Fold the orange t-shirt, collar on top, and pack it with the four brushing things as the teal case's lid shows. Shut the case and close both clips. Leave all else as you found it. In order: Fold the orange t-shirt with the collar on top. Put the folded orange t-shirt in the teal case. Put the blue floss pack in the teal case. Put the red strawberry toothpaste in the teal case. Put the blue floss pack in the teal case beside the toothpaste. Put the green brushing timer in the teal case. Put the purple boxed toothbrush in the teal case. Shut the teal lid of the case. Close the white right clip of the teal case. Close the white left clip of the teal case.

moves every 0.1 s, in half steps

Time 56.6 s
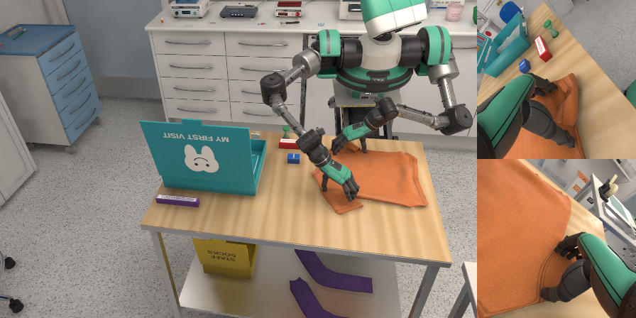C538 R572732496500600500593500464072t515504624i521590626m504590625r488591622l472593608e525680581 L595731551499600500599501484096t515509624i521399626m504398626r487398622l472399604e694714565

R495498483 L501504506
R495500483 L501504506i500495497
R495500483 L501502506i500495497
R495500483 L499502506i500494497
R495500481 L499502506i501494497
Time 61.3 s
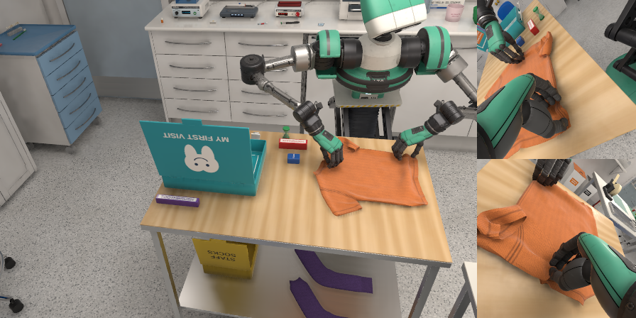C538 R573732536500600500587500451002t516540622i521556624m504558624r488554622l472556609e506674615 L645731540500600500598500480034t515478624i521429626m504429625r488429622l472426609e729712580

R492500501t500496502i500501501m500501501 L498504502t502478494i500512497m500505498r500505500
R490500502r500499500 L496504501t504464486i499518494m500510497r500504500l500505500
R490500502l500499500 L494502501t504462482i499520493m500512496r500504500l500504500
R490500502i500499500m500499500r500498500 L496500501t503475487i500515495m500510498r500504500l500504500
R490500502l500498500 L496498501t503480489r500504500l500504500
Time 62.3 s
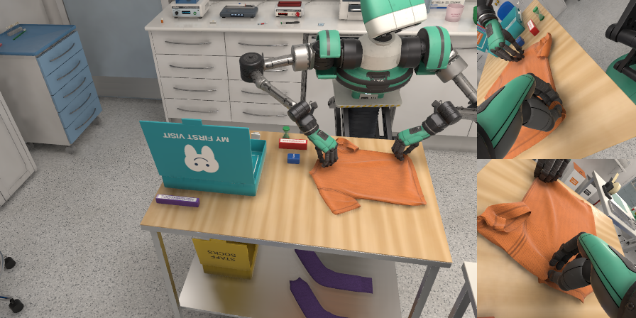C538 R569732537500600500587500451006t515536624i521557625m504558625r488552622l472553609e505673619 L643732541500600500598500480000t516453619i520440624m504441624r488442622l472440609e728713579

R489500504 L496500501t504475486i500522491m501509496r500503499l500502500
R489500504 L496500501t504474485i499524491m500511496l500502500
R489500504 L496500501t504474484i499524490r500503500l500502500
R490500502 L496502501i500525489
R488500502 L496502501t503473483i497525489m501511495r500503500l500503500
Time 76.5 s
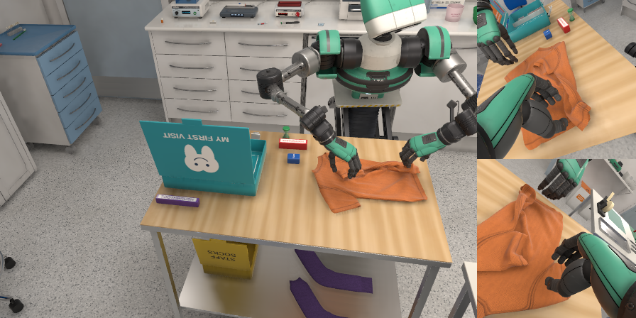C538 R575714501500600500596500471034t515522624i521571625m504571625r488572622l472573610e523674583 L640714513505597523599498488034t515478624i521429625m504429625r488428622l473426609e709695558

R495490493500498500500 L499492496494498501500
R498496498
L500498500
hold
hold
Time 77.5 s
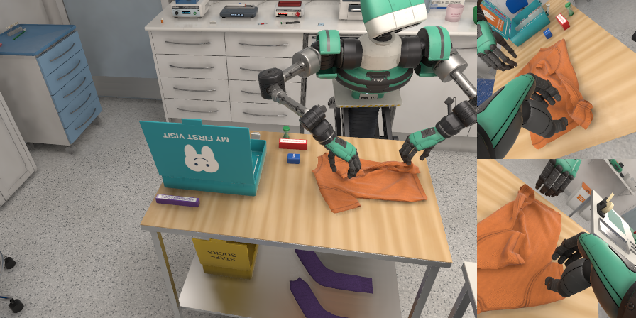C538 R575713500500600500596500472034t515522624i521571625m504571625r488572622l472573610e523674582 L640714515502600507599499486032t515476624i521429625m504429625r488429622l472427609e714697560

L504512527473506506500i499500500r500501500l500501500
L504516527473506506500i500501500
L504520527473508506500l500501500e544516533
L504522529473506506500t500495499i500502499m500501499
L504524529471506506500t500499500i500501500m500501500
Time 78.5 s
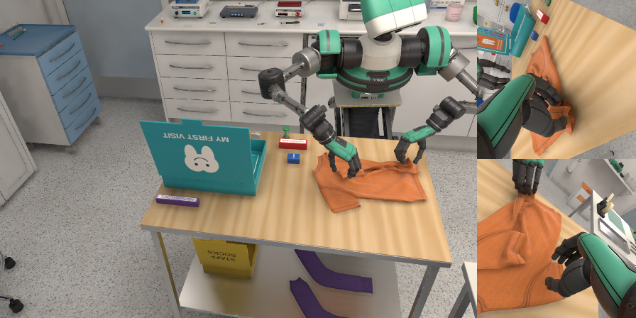C538 R575713500500600500596500472034t515522624i521571625m504571625r488572622l472573610e523674582 L642726525493594466598500480029t515475624i521431625m504431625r488430622l472428609e733706578

L500522500
L500514500
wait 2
L500498502
hold
Lt500495499i500502499m500501499r500505500l500505500
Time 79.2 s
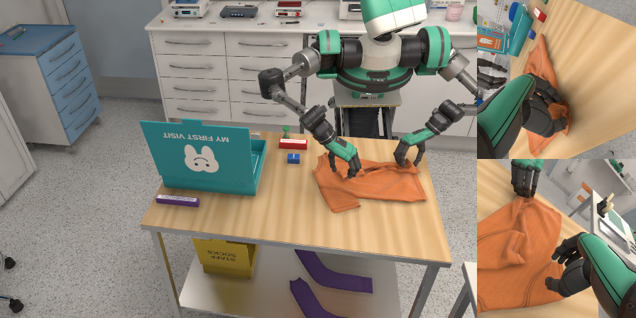C538 R575713500500600500596500472034t515522624i521571625m504571625r488572622l472573610e523674582 L642729525493594466598500480030t515476624i521431625m504431625r488430622l472428609e733707579

Lt502482496i500509498m500505499r500506500l500506500
Lt503471490i500515496m500508498
Lt503471488i499516495m500509497r500503500l500503500
Lt503477489i499514495m500509497r500504500l500504500
Lt502487494i499511497m500506499r500504500l500504500
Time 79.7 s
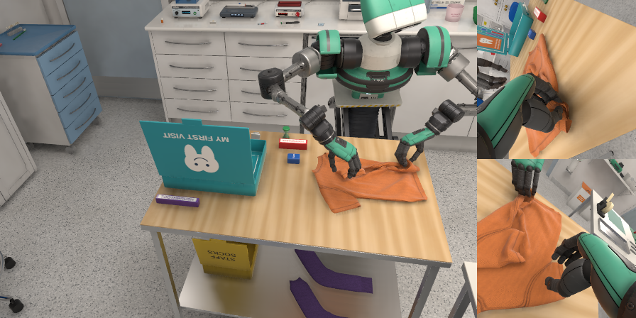C538 R575713500500600500596500472034t515522624i521571625m504571625r488572622l472573610e523674582 L642729525493594466598500480000t516455619i520440623m504440623r488438622l472436610e733707579

Lt502483492i500513496m501506499r500504500l500504500
Lt502485493i500513496r500504500l500504500
Lt503480491i500516495m500507498l500504500
Lt502483492i500515495m500506498r500503500
Lt503475486i499520492m500509497l500502500
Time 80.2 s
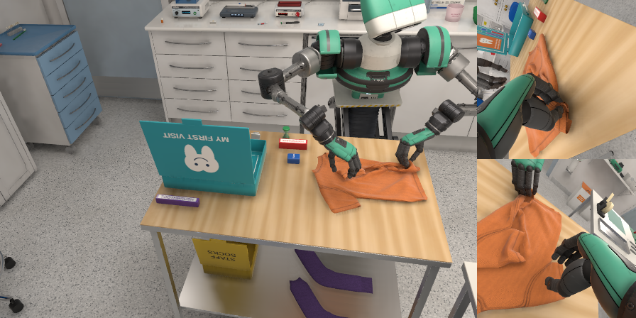C538 R575713500500600500596500472034t515522624i521571625m504571625r488572622l472573610e523674582 L642729525493594466598500480000t517455620i521440625m504442624r488443622l472441610e733707579

Lt503475486r500503500l500502500
Lt503472484i499522491m500510496
Lt504471483i500523491l500502500
Li498524490m501510496r500502500
Lt503471483i492521491m501511496r500502500l500503500
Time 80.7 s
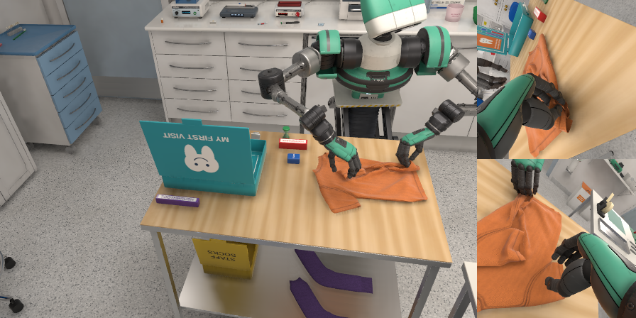C538 R575713500500600500596500472034t515522624i521571625m504571625r488572622l472573610e523674582 L642729525493594466598500480000t515452620i522441625m503444624r488446622l472444610e733707579

Li494523490r500502500
Lt506472483i501526489r500502500
Li503528488m502511495r500502500l501502500
Lt505471482m502511495
hold
Lr500501500
L500492498506500499500i500529487m501512494
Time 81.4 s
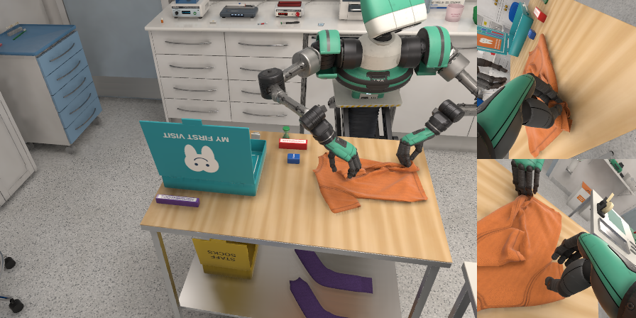C538 R575713500500600500596500472034t515522624i521571625m504571625r488572622l472573610e523674582 L642729525493594466598500480000t516451620i520438626m503444625r488449622l473447610e733707579

L501486496512500498500l500501500
L501476492519500497500
L502474490525500494500r500501500
L500472486529500492500i499530487
L500478486531500493500t504471481
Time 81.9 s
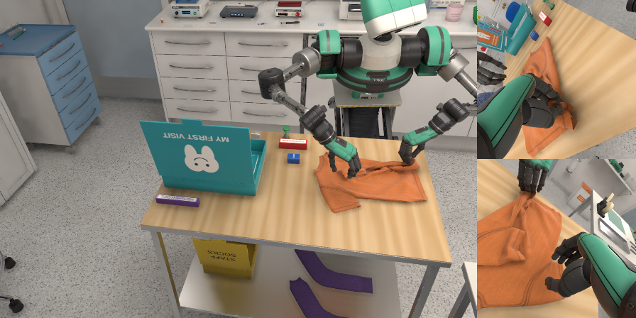C538 R575713500500600500596500472034t515522624i521571625m504571625r488572622l472573610e523674582 L642724524497599483598500480000t517451620i521438626m503446625r488450622l473448610e727704572

L499480482531500493500
L497484479531500493500m502511495
L496486475531500493500
L498490475531500493500t504470481
L498494475531498493500m502511494l500501500
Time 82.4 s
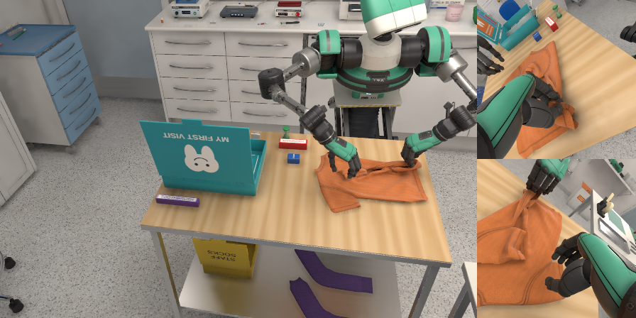C538 R575713500500600500596500472034t515522624i521571625m504571625r488572622l472573610e523674582 L642720520502599511598500480000t517451620i521438627m503447625r488450622l473448610e716700563

L498498475531498493500i498530487r500501500
L496502475531500493500
L495506477531500493500
L495512479529500492500i496531486
L497512479525500494500
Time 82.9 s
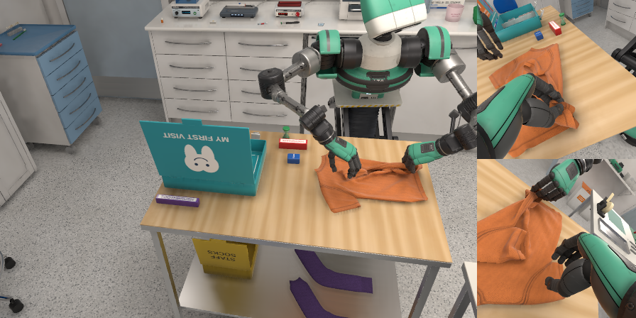C538 R575713500500600500596500472034t515522624i521571625m504571625r488572622l472573610e523674582 L641721515508592538598500480000t519451621i523438627m505447625r488451622l473449610e703696557

L498512484521500495500
L498510488515500496500t503469480
L499506494509500497500
hold
hold
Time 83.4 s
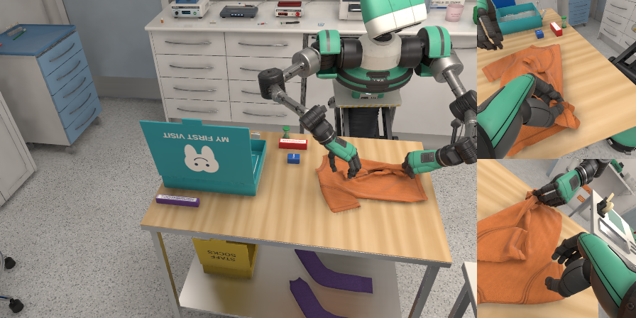C538 R575713500500600500596500472034t515522624i521571625m504571625r488572622l472573610e523674582 L640723513510587549598500480000t519451621i523438627m505447625r488451622l473449610e695693554

hold
R510500498500502500500 L499500504496500501500
R523500493500504500500t500502500i500499500m500499500r500499500l500499500 L499500506493500503500
R538500488500506500500t500501500e515492484 L500498510490500502500
R549500485500508500500r500498500 L502498512488500502500
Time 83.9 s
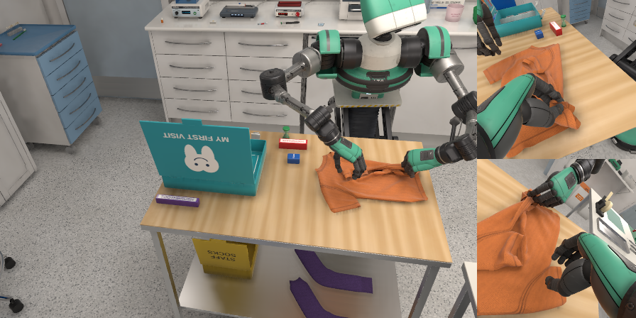C538 R580713498500600500595500469032t515523624i521571625m504570625r488571622l472573610e525673580 L640723514509589544598500480000t519451621i523438627m505447625r488451622l473449610e698694555

R555500484500508500500t500505499i500497499m500498499 L502498514483500504500
R559504483500510500500t500502500i500498500m500498500r500498500l500498500 L502500514483500504500
R559504483500510500500t501506499i500497500m500498500 L500498514483500504500
R561506483498510500500t500500501i500500501r500498500 L500498516483500504500
R561506485498510500500t500504499i500498499m500499499 L502498516483500505500e536508514
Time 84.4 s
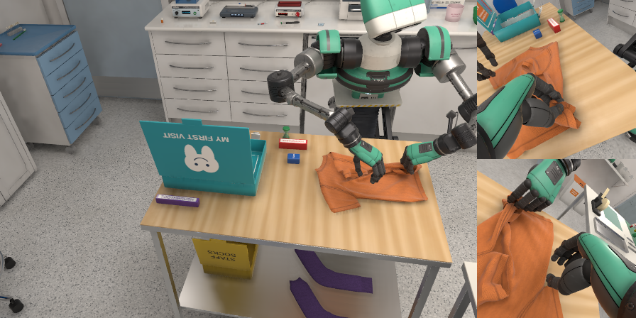C538 R595714494500600500592500461026t515528624i521568626m504568625r488568622l472571610e531673574 L640723517506595530598500480000t519451621i523438627m505447625r488451622l473449610e706698558

R563506487500510500500t501511498i500494499m500496499r500498500l500498500 L502498514483500505500
R561504487500510500500t500499500i500499500m500499500e530492478 L502498514483500504500
R563506487500510500500t500497501i500500501m500499501r500498500l500498500e532492479 L502498514483500504500
R565508488498510500500t499498500i500501500e536494475 L502500514485500504500
R573510489498510500500t500499500i500499500m500498500r500498500l500498500e540498476 L500498512485500504500
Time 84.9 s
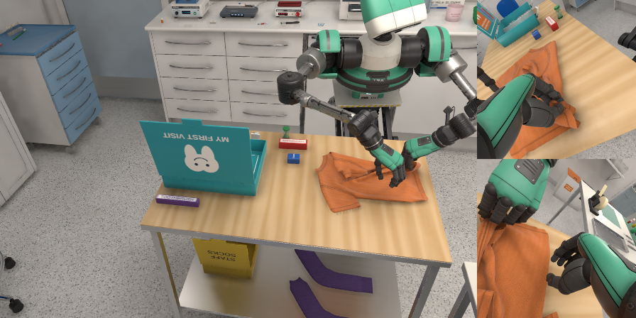C538 R610716491500600500588500453021t515530624i521565625m504566625r488566622l472568610e539672568 L641723520503599516598500480000t519451621i523438627m505447625r488451622l473449610e714700562

R576510489500510500500t500505499i500497499e546498475 L500500512487500504500
R576510489500510500500t500499501i500499500m500498500r500498500l500498500e551498473 L502500512488500502500
R576512489500510500500t500505499i500497499m500498499e550498477 L502500512488500502500
R573514489498510500500t501515495i500492498m500495498r500498500l500498500 L502500512486502502500
R564516492498508500500t500501500i500501500m500499500 L502500512485500504500
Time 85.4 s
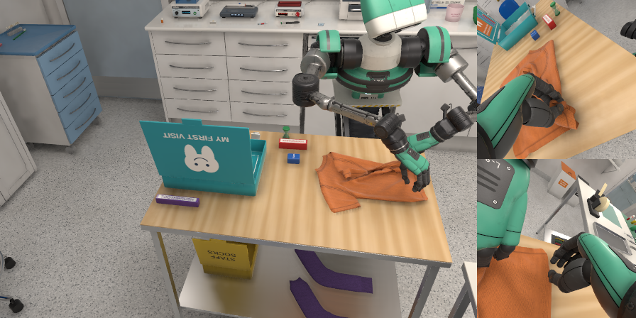C538 R629720487500600500584501446006t516539621i521559624m504562624r488563622l472566610e552671562 L641723522501600504598500480000t519451621i523438627m505447625r488451622l473449610e719702565

R556518492498508500500t501507498i500497500m500498500r500498500l500498500 L500500512485500504500
R543522496500510500500t499491503i500503501m500501501 L500500512487500504500
R531526497500510500500t500502500i500498500m500499500 L500500512488500502500
R514536498t502515494i499492497m500495498 L502500510485500504500
R506542499t500501500i500501500m501500500 L500502512485500504500
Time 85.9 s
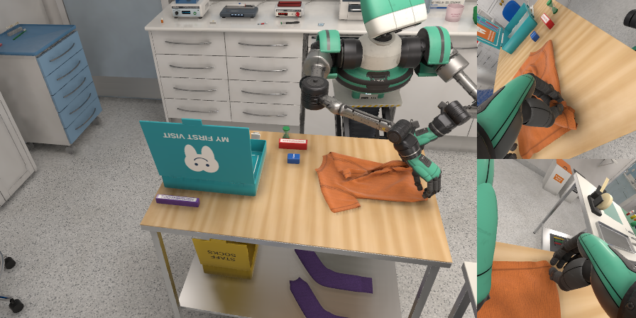C538 R637727486500600501580501440000t516544620i520557623m504559624r488562622l472564610e559674560 L641723524498600492598500480000t519451621i523438627m505447625r488451622l473449610e724703569

R502544500t501507498i500497499m500498499 L500502510488500502500
R502534500t499487504i501504502m500503502 L499502508492500501500
R502520500t499490503 L501500504496500501500
R500506500
L500498500
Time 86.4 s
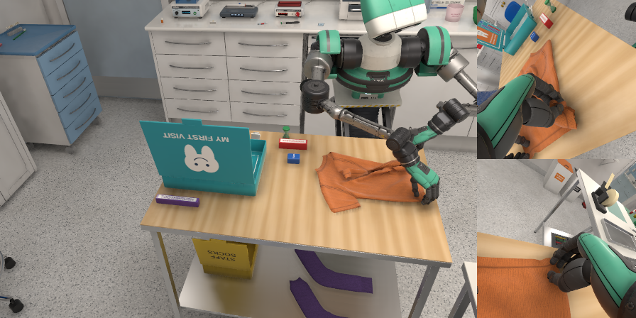C538 R638732486500600500580500441012t515534624i521560625m504561625r488562622l472564610e560677560 L641724525497599487598500480000t519451621i523438627m505447625r488451622l473449610e727704572

Ri500502501
hold
L499500504
Rt500498500 L501500508
R498500498 L504500517
R499500496e502494500 L505498523
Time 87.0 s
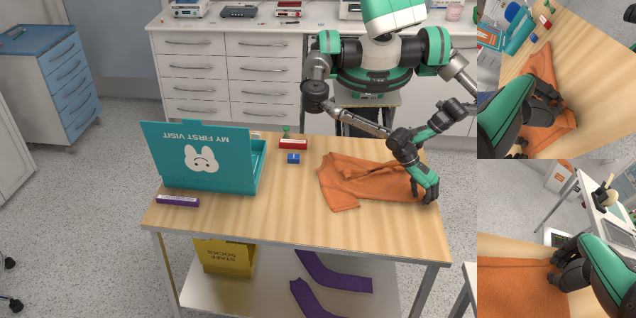C538 R637732486500600500580500441014t515532624i521561626m504561625r488562622l472564610e560677560 L641724527497599487598500480000t519451621i523438627m505447625r488451622l473449610e728704572

R499502494t500499501i499501500 L506500527
R499500494 L508500529
R499500494 L507502531
R499500494i500501500 L507502531
R499502494 L505502531
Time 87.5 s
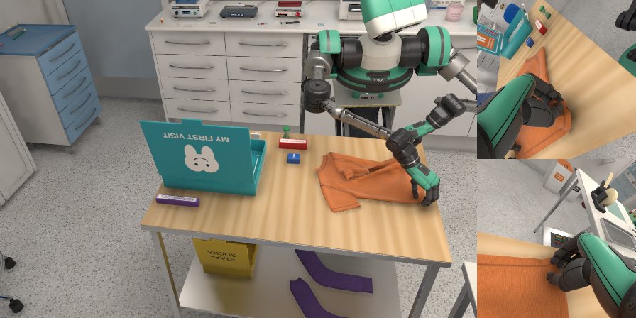C538 R637732484500600500580501441015t515532625i520561625m504561625r488562622l472564610e562677560 L643724535497599486598500480000t519451621i523438627m505447625r488451622l473449610e732705576

R499502494 L505500531
R499502494t499500500i501501500 L505504531502500498500
R499502492 L508506529504500499500
R499502492 L508508529
R497502491t499501499 L506510529504500501500
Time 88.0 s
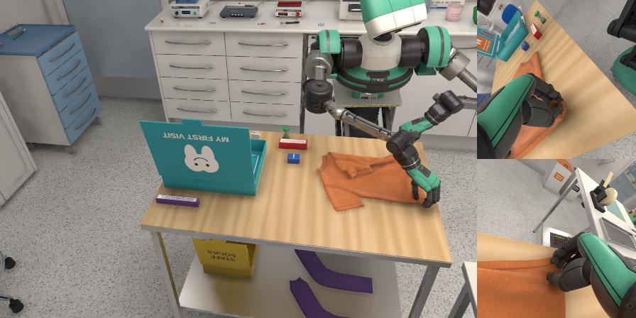C538 R637732483500600500581501441015t515532625i521562625m504561625r488562622l472564610e563677559 L645726542498599488598500480000t519451621i523438627m505447625r488451622l473449610e736705580

R497502491 L506512527504500499500
R497502491 L504514525504500499500
R497500491 L505512523504500499500
R497500493 L503510519
R499500496 L502506512
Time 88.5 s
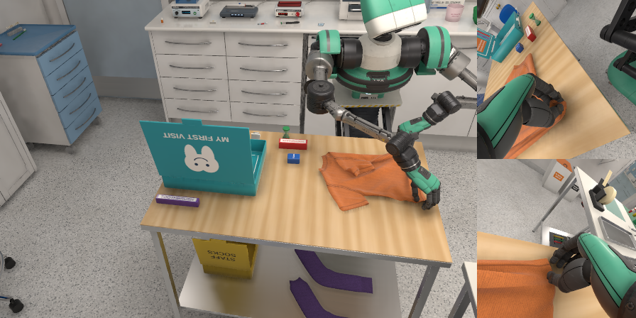C538 R636733481500600500580501441014t516533624i521562625m504562625r488562622l472564610e565677559 L646729548498600491598500480000t519451621i523438627m504447625r488451622l473449610e738705583

Ri500499500 L501504506
Rt498500500
hold
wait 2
R500496500 L500498500t502473484i496528488m500510495r500499500l500499500
R498492500 L500496500t499489494i497518493m500504497r500496500l499496500
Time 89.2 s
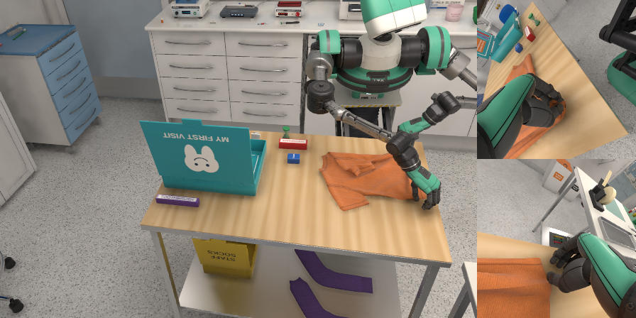C538 R636732481500600500580501441014t515532624i521561625m504562625r488562622l472564610e565677559 L646729548498600491598500480000t519451621i523438627m504447625r488451622l473449610e739705584

R498488502 L502496500t497509502i498505497m500495500r500489500l500491500
R500486502t501500500 L502494498t497512503i498505498m500496500r500492500l500495500
R500486502 Lt496519504i498499498m500490501r500491500l500494500
R500486502 L500496498i499500499m500494501r500497500l500495500
R498488502 L500496500t499511501i500493500m500492500r500493500l500491500
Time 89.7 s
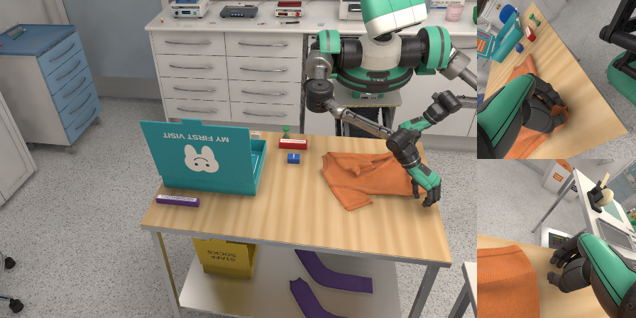C538 R636729481500600500581500441014t515532624i521561625m504562625r488562622l472564610e564676559 L646728548498600491598500480016t514470625i521440625m504438626r488440622l472439610e739705584

R498486502 L500494500t500501500i500498501m500498500r500497500l500495500
R498488502 L502494500t501504500i500493501m500494500r500492500l500492500
R497488504 Li500495500
hold
L500500500
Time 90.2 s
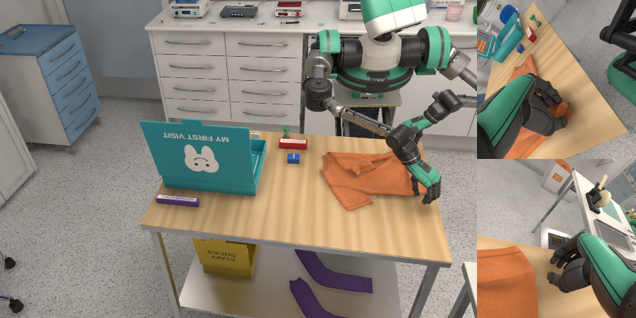C538 R635727481500600500580501441014t515532624i521561625m504562625r488562622l472564610e563675559 L647727548498600491598500480028t515475625i521432625m504431625r487431622l472430610e739704584

R500498500
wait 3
R491490505 L500492498502506500500
R480480509 L500486498504512499500i500499500l500499500
R467468515 L501478496506518499500
R460464520500498500500e452478513 L499474496507522497500t500501500m500499500r500499500
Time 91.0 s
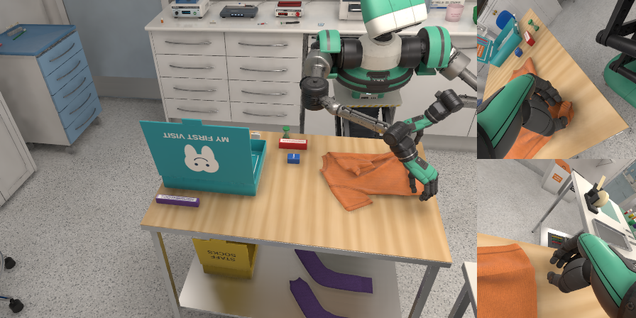C538 R632724483500600500580500441014t515532624i521561625m504562625r488562622l472564610e559674560 L647725548498600494596500474028t515475625i521431625m504431625r487431622l472429610e737704581

R452462525 L501474492509526497500
R449466527500498500500 L501478494509528497500
R447474526500496500500 L501484494507532497500
R449484527 L499490496504534499500
R449490527502496500500 L499496496502536498500
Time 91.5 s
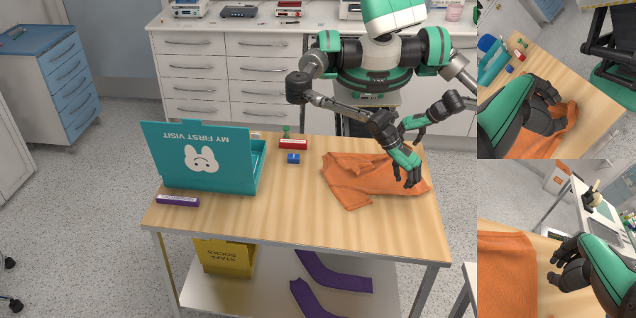C538 R620716489500600499582500443014t515532624i521561625m504562625r488562622l472564610e545670565 L647720546499600500587500450030t515476625i521431625m504431626r487430622l472429610e730704573

R449492527502496500500 L498498498500536498500m500501500r500501500
R450492525502496500500e458496526 L500498498500536500500
R450492525500496500500e457494528 L500498498500538500500e477490478
R452494525500496500500 L500500498500538500500e481480477
R451496527500494500500 L498498498500538500500t500499500i500501500e484472475
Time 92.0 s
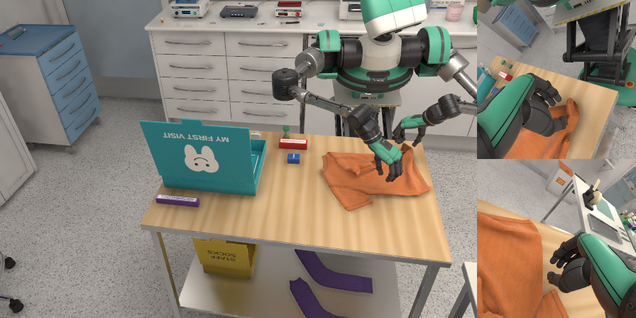C538 R607715496500600499584500445014t515532624i521561625m504562625r488562622l472564610e534670572 L647720546500600500566500425029t515476625i521431625m504431625r487431622l472429610e724702568

R451498527 L500498498500536500500e486468476
R451498527502496500500 L500498498500536500500e486468476
R454498525502494500500 L500500498500536500500e486468476
R456498526 L498502498500538500500m500501500r500501500l500501500e483468477
R458500526500494500500 L500504498500538500500e483468479
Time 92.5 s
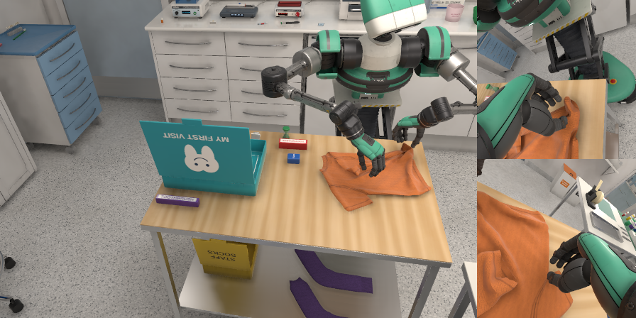C538 R596714502500600500586500449014t515532624i521561625m504562625r488562622l472564610e525671580 L647720545499600500539500408028t515475625i521432625m504432625r487431622l472429610e720694562

R457502528500494500500 L500504498500536500500e483468481
R455502528500494500500 L500506500500536500500e483470481
R458502526502494500500 L500506498500536500500t500499500i500501500e482470483
R460502524502494500500 L500508498500536500500e482470483
R466502521500494500500 L500506498500532500500e484470485
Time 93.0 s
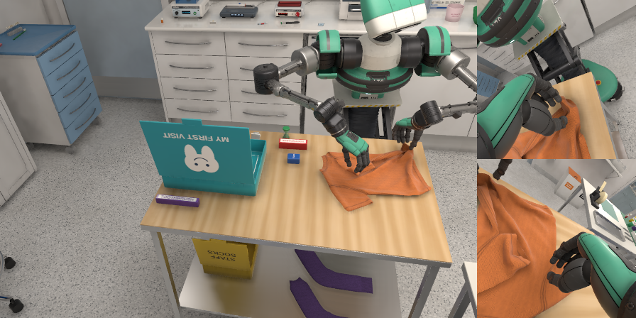C538 R585715509500600500588500453014t515532624i521561625m504562625r488562622l472564610e518671588 L646722544499600500508500400026t515474625i521433625m504432625r488432622l472430610e716686558

R473504518500496500500 L500508500498526498500
R480502513 L500504500500520500500e489482492
R489502508
L502500500500504500500
hold
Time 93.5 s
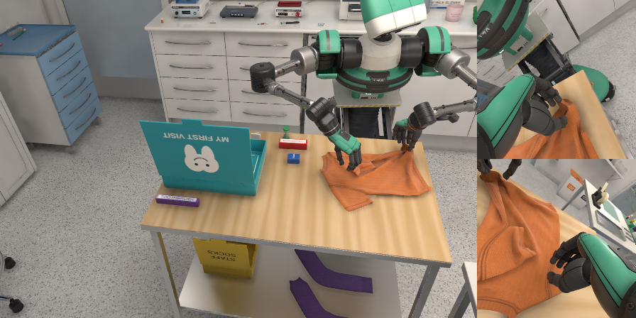C538 R581715512500600500589500455014t515532624i521561625m504562625r488562622l472564610e516672592 L646723544500600500494500400026t515474625i521433625m504432625r488432622l472430610e714682556

hold
hold
R498498510 L502498498500492500500m500501500r500501500l500501500
R497498520 L505496493500486500500t500498500i500501500m500502500r500502500l500502500e512486502
R493500529 L508496487500478500500t500494499i500502500e519474505
R492500537 L510494485500472500500t500498500m500502500r500502500l500502500e523470506
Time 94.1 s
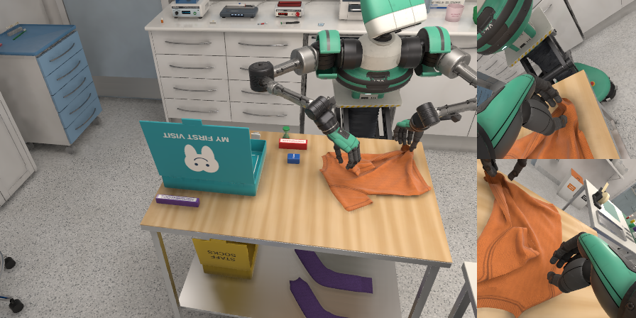C538 R580715515500600500589500455014t515532624i521561625m504562625r488562622l472564610e514672594 L647723543500600500502500400023t515472625i521434625m504434625r488433622l472431610e716680556

R493502543500498500500 L511494483500466500500t500496499e527480510
R493504545 L511496481500464500500t499500500i500502500m500502500r500502500l500502500e527492510
R494502542 L511498479498462500500t500495499i500502500
R494502542 L511500479500462500500t500499500m500502500r500502500l500503500
R496502538 L509498481500462500500t501495499i500503499m500502499
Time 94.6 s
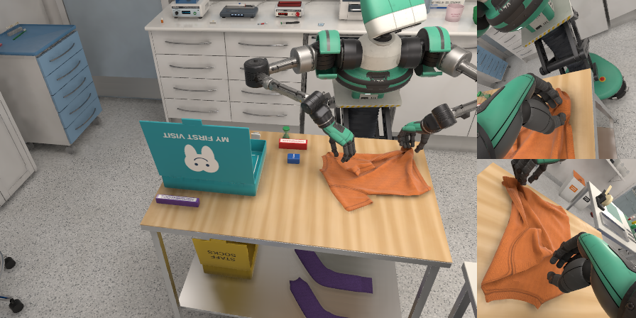C538 R579716525500600500590500456014t515532624i521561625m504562625r488562622l472564610e510672603 L650722538500600500532500405016t515467624i521436625m504436625r488436622l472434610e722678559

R496504538 L509498481500464500500t501487496i500508498m500505498
R497506534 L507500481498464500500t500498500i500501500m500501500
R499504534 L507502479498464500500t500493498i500503499m500502499
R499506534 L505504479500462500500t499509502i500496501m500498501e522496515
R499508534 L508504477500462502500t499507502i500498501r500501500
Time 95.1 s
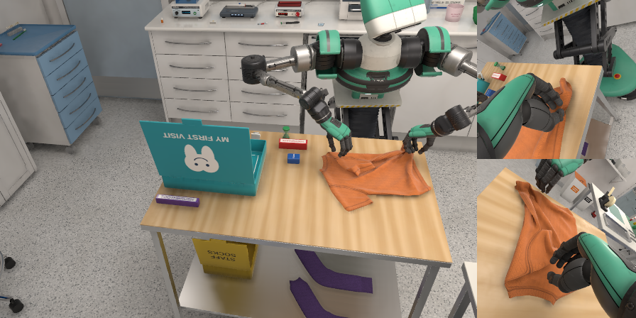C538 R578717534500600500590500456014t515532624i521561625m504562625r488562622l472564610e507671611 L652722533500600500561500420005t516461622i521441624m504439624r488437622l472435610e727678562

R499510532 L505504479500462502500
R499514532 L505508481498464500500
R500514526 L503510482498464500500
R501516522 L504510484500464500500
R500518514 L503512490500466500500
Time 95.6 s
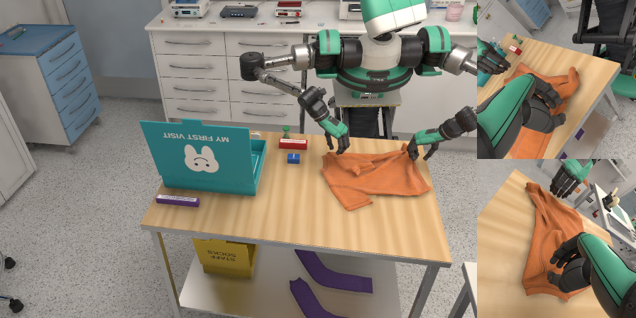C538 R578721541500600500590500455014t515532624i521561625m504562625r488562622l472564610e506671617 L653724528500600500583500444015t514468624i521438625m504438625r488438622l472435610e732679566

R500524510 L503514494500468500500
R499534504 L500524498498474500500
R500542500 L500530500500482500500e513502510
R500542500 L500530500500488500500
R500534500 L500522500500492502500
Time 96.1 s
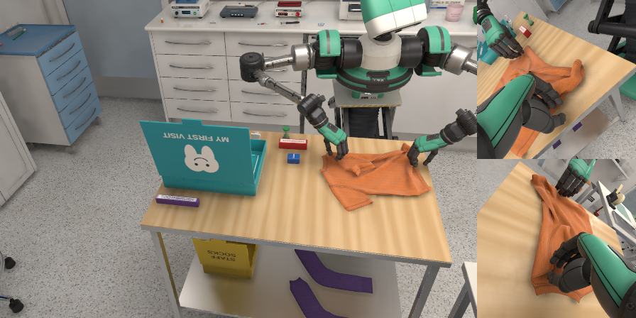C538 R578729542500600500590500456014t515532624i521561625m504562625r488562622l472564610e506673617 L653730527500600500592500461015t514468624i521438625m504438625r488438622l472435610e736680569

R500518500 L500514502
R500506500
Lt501500500
L500506500500500498500
hold
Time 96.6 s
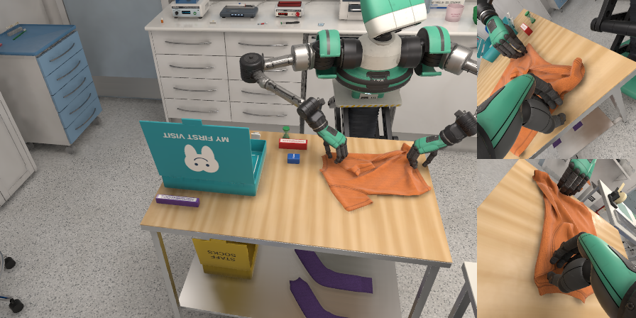C538 R578732543500600500590500456014t515532624i521561625m504562625r488562622l472564610e506673617 L653731527500600500593500463014t515468624i521439625m504438625r488438622l472435610e737680569

Li501498501m500499501
hold
R498500500 Lt501500500
R494500501 L502506500
R488500502
R481500503 Li500497501
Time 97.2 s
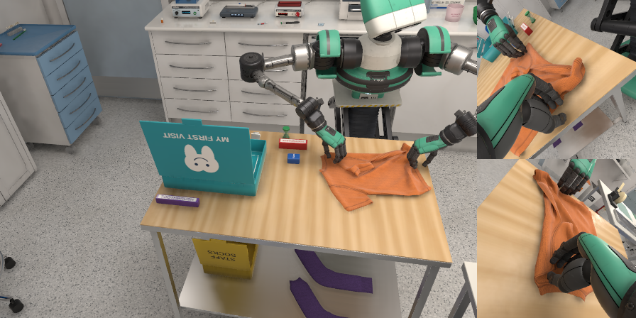C538 R577732543500600500590500456014t515532624i521561625m504562626r488562622l472564610e506673618 L653731527499600500593500463014t515468624i521439625m504438625r488438622l472435610e736680569

R477500503 L504506503
R477500505 Lm500498501
R477500505500500502500i500501500 Lt499500500i500497500
R475500506 Li500497500
R475500504i499500500 L504506503
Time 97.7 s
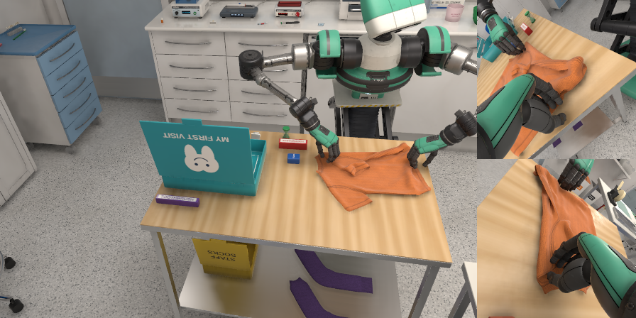C538 R571732544500600500590500456015t515532624i521562625m504562626r488562622l472564610e505672622 L653731527499600500593500463015t515468624i521438625m504438625r488438622l472435610e737680570

R477500505
R481500503
R485500504
R490500500
hold
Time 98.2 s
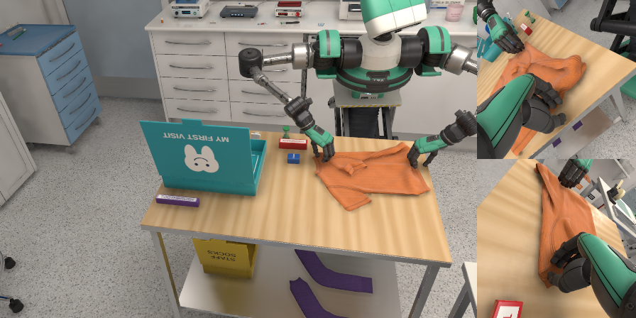C538 R567732545500600500590500456014t515532624i520562625m504562626r488562622l472564610e505672625 L653731527499600500593500463016t515468624i521437625m504438625r488438622l472435610e737680570

R498498500
Ri501499500 Li501499501
hold
L502504500t500501500i501498501m500498501r500499500l500499500
L502494502500502498500
L501482504500504500500t500502500i500496501m500496501r500498500l500498500
